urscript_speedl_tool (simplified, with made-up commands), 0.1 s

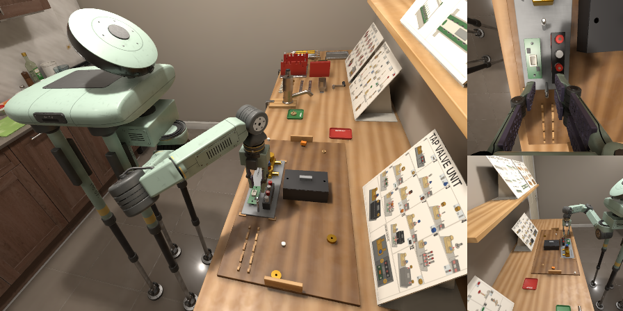R 6 602 632, 0 100 0, 95 0 -32, 30. Base. Camera 727, -7 60 80, 99 12 0

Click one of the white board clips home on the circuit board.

speedl(in_tool([-0.194, 0.175, 0.040, 0.04, 0.02, 0.26]), a=5)
rq_move(190)
set_base([0.000, 0.000, 0.00])
